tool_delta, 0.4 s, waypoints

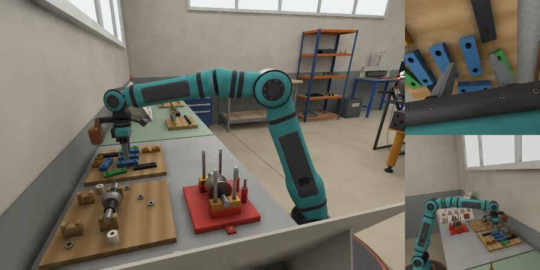R -316 358 781, 0 100 0, 23 0 -97, 59. Base. Camera 1282, 0 34 94, 100 1 0

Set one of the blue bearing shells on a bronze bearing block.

R497497507500500498500 B500500500
